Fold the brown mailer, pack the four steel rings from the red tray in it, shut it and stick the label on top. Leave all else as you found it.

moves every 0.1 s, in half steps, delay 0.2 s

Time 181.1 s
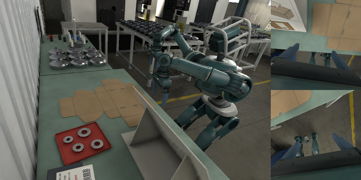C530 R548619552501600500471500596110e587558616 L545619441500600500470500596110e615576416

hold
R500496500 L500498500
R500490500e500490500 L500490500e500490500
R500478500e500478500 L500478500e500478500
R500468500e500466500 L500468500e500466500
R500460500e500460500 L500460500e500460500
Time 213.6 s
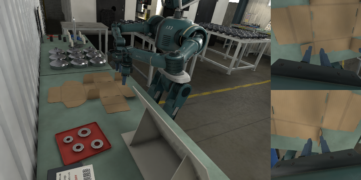C530 R484630544500600500429500571027e471566618 L496628495494599513494487599027e554566437

R482494513502424501540 L425500540515574535540e472516524
R486494513502424501540 L433508555514572539540
R494494511500424500535 L445522562513570540537
R504496509500426500500 L453532564512566542500
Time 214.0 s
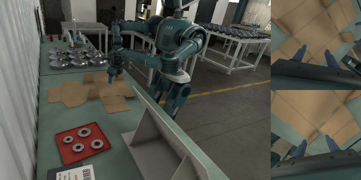C530 R479629548500600500401500515068e471562622 L477627501485593534556479580068e550569441

R519502499500436500500 L461544566508556540500
R534508486502452501500 L468552565506542532500
R540510480500472500500 L474556563503522520500
R535510480 L477554558
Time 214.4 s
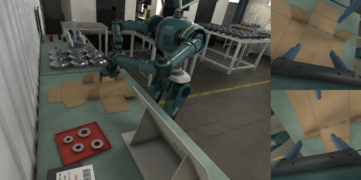C530 R481629548500600500406500466098e471561623 L468634514478584550588495547100e545578448

R520508488 L485534537e480512530
Re498494490 L494512512500500500500
R501500498
hold
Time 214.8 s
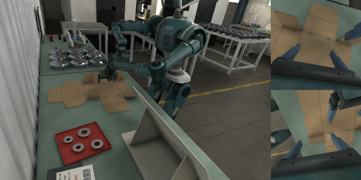C530 R487630545500600500409500459098e470563618 L463643524476582552591500541100e540585457

hold
hold
R490502520500506500500 L485522524500506500500
R480512535500510500500 L472544544500510500500
R483538527 L480548539
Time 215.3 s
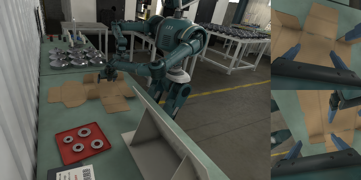C530 R487630545500600500409500459098e470562617 L463643523477582552591500541100e540585457

R495560509 L494540512
R499558497 L499530497
R493546496 L502536496497500501500
R486528497
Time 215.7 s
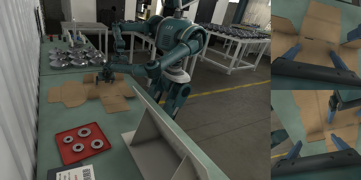C530 R484637550501600500407500463098e471565622 L459650530479581554593499537100e536589466

R481508493
R476488490
R468474488
R460468486
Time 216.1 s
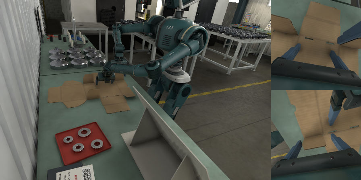C530 R483644549500600500407500463098e472568621 L459650530479581555593499537100e536589466

R453470482 L502536496
R448478482
R445486480
R440494480
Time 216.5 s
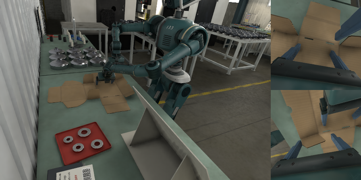C530 R478637547502600501407502462100e471566620 L459650530479581555593499537100e536589467

R439502479
R440510480498502508500e497494485
R442518481
R444528482
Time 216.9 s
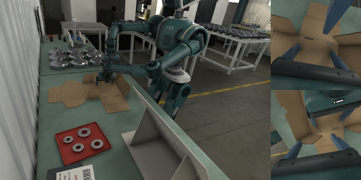C530 R469632543504600501407504463099e470564616 L459650530479581555593499537100e536589467

R451534486
R466532491
R479528496
R489524499
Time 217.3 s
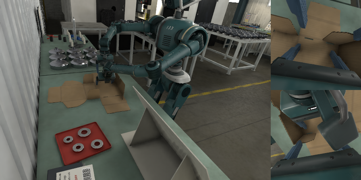C530 R459633539502600501407503463098e469563611 L459650530479580555593499537100e536590466

hold
hold
R495526502 L504482488492500498500
R495528502 L507430479490500497460e497450462
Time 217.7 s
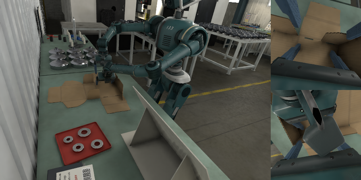C530 R457634538502600501407502463098e469564610 L459650530479580555593499537100e536590466

L510386480493500501460e499430450
L526392484492500498460
L555426499490500497460
L578460514491500495460
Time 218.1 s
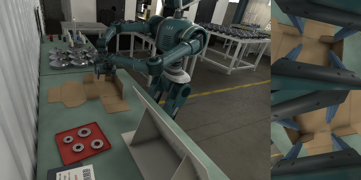C530 R457634538503600501407504463099e469564610 L462634527480584551593500537085e536581460

L586490525495500497462
L575510525
L545546517501502498500e516516490
L513566505501502498460
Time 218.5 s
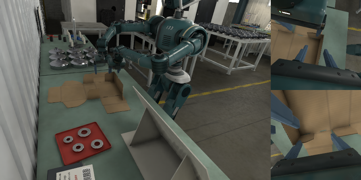C530 R457634538503600501407504463099e469564610 L478626530480587546593501537049e540575451

L498552499501500498464
L496520498
hold
hold
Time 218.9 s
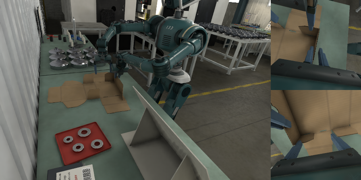C530 R457634538504600501407504463099e469564610 L482636531481587546593500537018e543579451

R495526502
L500504500
L500512500
R495522502 L498520499
R493494501 L498522499
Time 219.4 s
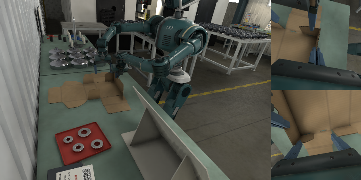C530 R457634538504600501407504463099e469564610 L482636531481586547593500537003e543579451

R488466498
R461460489
R436478480
R424498474
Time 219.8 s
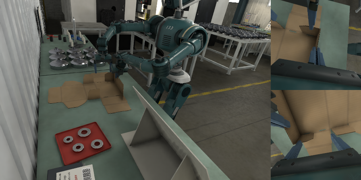C530 R456631538501600501407502463098e469562610 L482636531482586547593499537002e543579451

R424508472e501502446
R426514473e504502441
R429514472
R456510481
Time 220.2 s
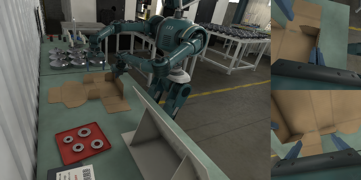C530 R442628533500600500407501463098e469562602 L482636531482586547593500537002e543579451

R483506493
hold
hold
hold
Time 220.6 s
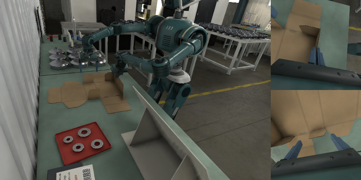C530 R432630529500600500407500463098e470563593 L482636531482586547593499537002e543579451

hold
R494504499
R494506499
hold
hold
